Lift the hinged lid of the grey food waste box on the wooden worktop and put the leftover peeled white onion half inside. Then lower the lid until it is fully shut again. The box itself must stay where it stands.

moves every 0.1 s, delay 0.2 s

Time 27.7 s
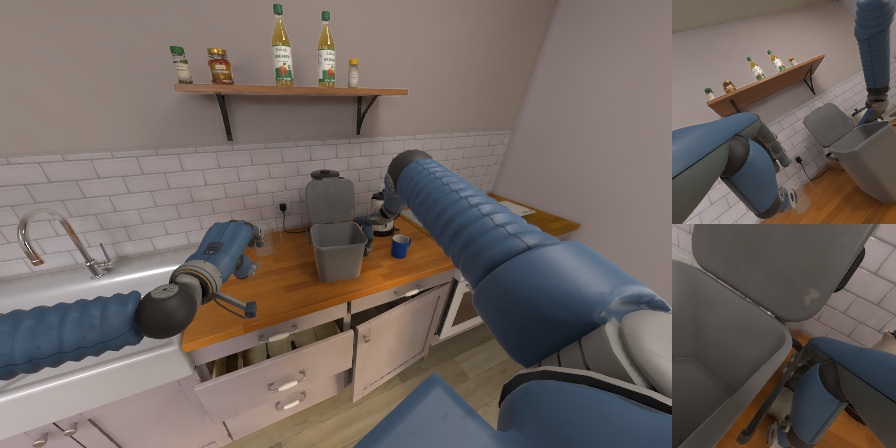C528 R531662489489599494458500591086t526519698i542631700m511631699r482565606e545535375 L439600386500572569500569428043t526460698i537391700m507390699r478389694e350553251

R517497464501501498500
R519497459501501498500
R520498457500501498500
R521498456500501497500
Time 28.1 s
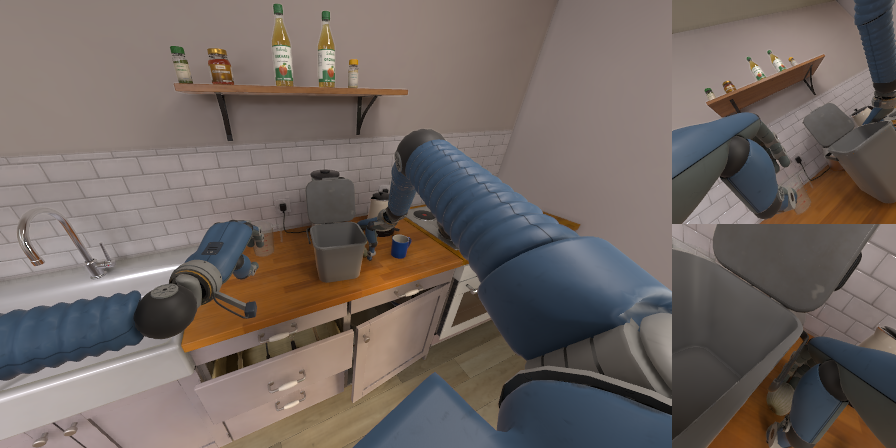C528 R536662480491600497459499591086t526519698i542631700m511631699r482565606e548525374 L439600386500572569500569428043t526460698i537391700m507390699r478389694e350553251

R521498455e522479494
R521498455500500497500e522480493
R520498455500500497500e516482493
R520499455e502485494
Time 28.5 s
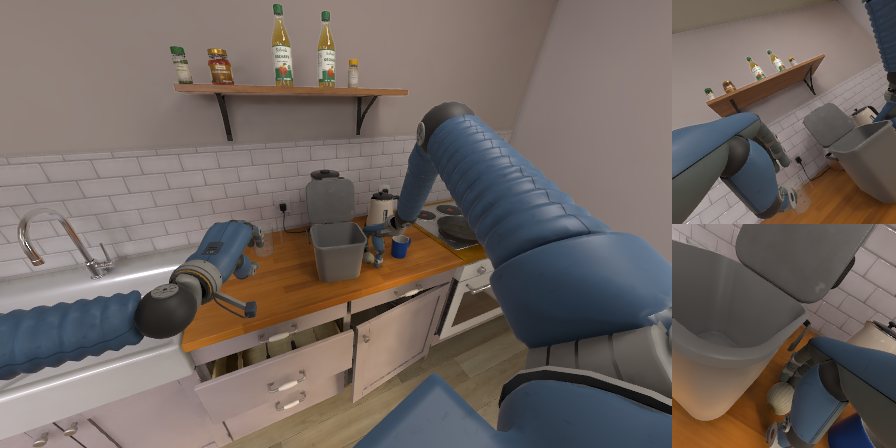C528 R542662466494600499460499592086t526519698i542631700m511631699r482565606e557512371 L439600387500572569500569428043t526460698i537391700m507390699r478389694e350553251

R519499454499500497500e490487495
R518500453499500497500
R518502453501501498500
R517503456503501499500
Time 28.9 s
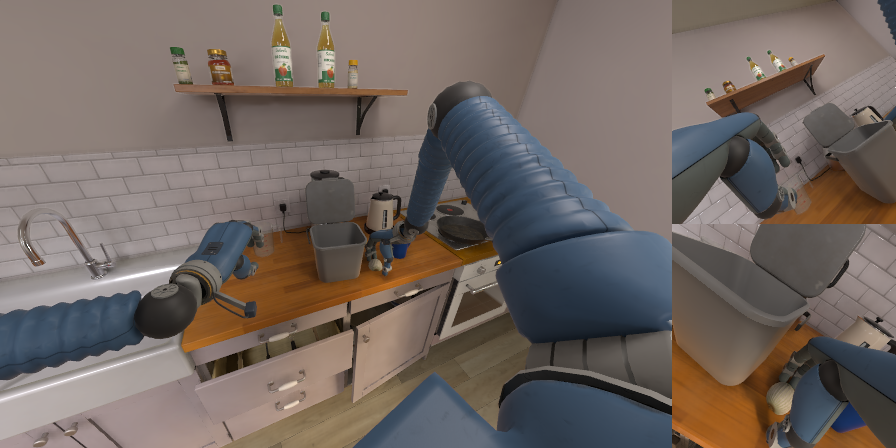C528 R549662453497600501461498592086t526519698i542631700m511631699r482565606e560504368 L438600387500572569500569428043t526460698i537391700m507390699r478389694e349554252

R514505463506500501500
R511506473508500503500
R508507480509500504500
R507506484510500505500
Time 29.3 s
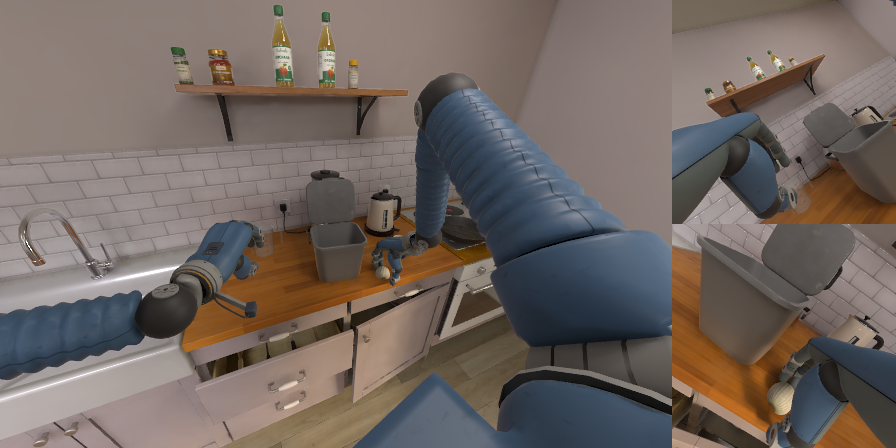C528 R555663440497600507462492592086t526519698i542631700m511631699r482565606e553501366 L439600387500572569500569428043t526460698i537391700m507390699r478389694e350554252

R506506485510499505500
R506506485511499505500
R505506486511500505500
R505505487510500504500
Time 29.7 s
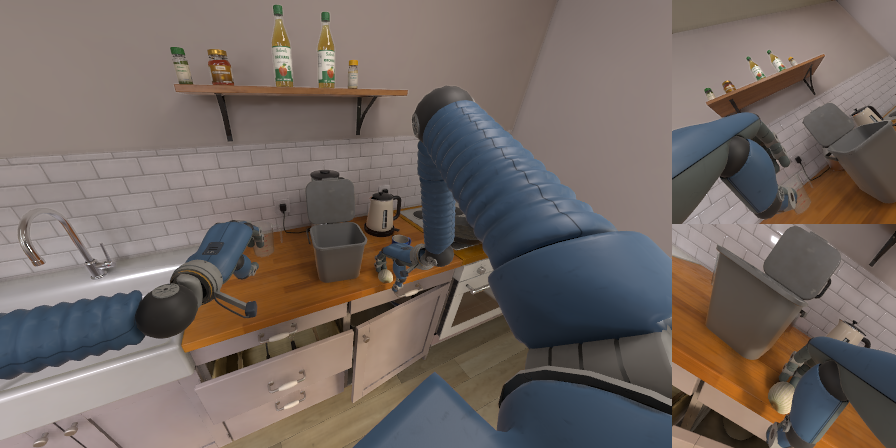C528 R557665435492598520463479590086t526519698i542631700m511631699r482565606e553506369 L439600387500572569500569428043t526460698i537391700m507390699r478389694e350554252

R504503491507500503500
hold
hold
hold
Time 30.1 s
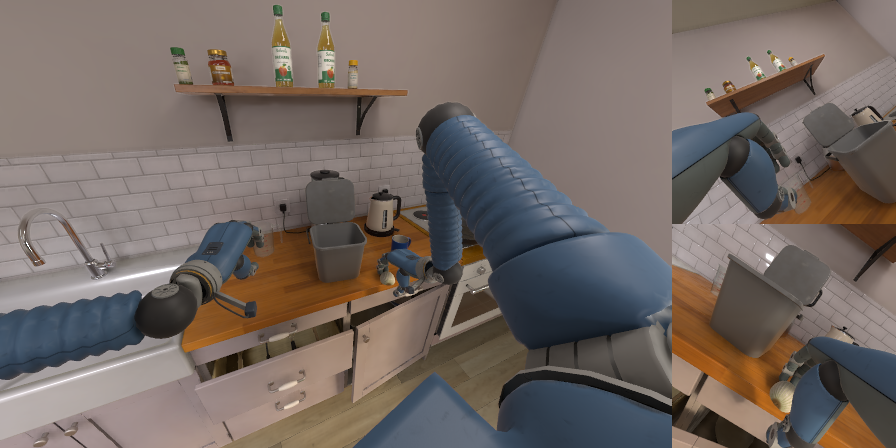C528 R558667432488594531464467587086t526519698i542631700m511631699r482565606e557513372 L438600387500572569500569428043t526460698i537391700m507390699r478389694e350554252

hold
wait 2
R500497499
hold
hold
